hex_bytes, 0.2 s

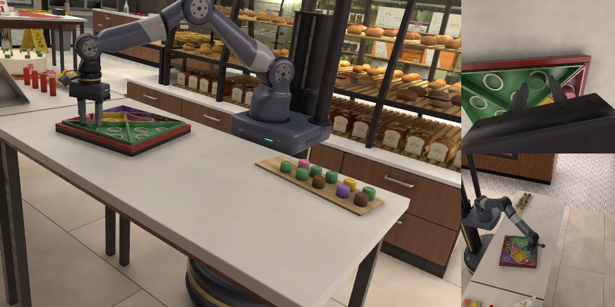R -390 398 1176, 1 100 1, -97 1 25, 43. Base. Camera 1269, 4 36 93, 99 -11 0

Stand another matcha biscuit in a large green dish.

7FF7E87AE8008008009CD800800800
